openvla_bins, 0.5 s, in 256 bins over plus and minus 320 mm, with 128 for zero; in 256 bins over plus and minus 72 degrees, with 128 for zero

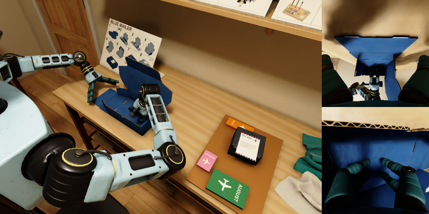R -113 43 956, -31 48 82, -74 -66 10, 23, tips 18 -18 130, 19 21 131, -19 21 131, -19 -18 130. L -307 -76 1045, 56 80 22, 60 -57 57, 112, tips 18 93 114, 19 -94 113, -19 -95 113, -19 94 113. Base. Camera 743, 2 -69 -72

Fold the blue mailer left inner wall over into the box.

128 128 128 128 128 128 74 128 125 129 128 128 128 128 128 128 128 126 129 129 129 128 128 128 128 255 128 128 128 128 128 128 128 128 128 128 128 128 128 128 128
